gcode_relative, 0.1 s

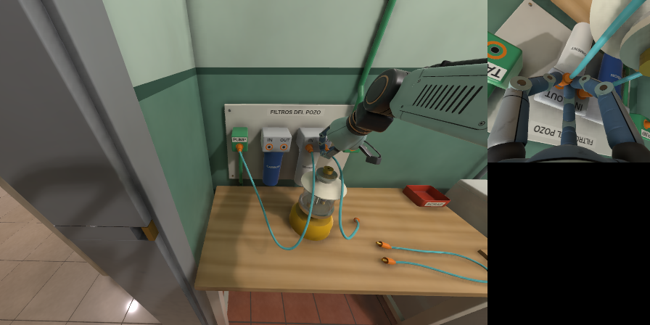R 579 -38 258, 60 5 -80, -9 100 0, 10, tips 0 -19 145, 6 8 146, -8 6 148. Base. Camera 110 213 523, 82 3 -57, 4 -100 0

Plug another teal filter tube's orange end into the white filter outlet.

G91 G1 X0.0 Y0.0 Z0.0 A0.0 B0.0 C0.0 S0.0
M100 (thumb) 0.0 -18.4 4.0
M100 (index) 1.0 -0.1 0.1
M100 (middle) -2.5 8.9 2.3
